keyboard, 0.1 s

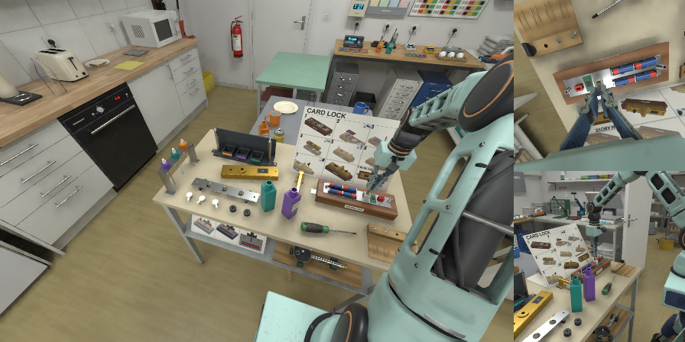R 439 570 459, 0 100 1, -95 0 30, 7. Base. Camera 681, 0 73 68, 100 0 0

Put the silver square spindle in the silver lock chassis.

> r3 i1 x7
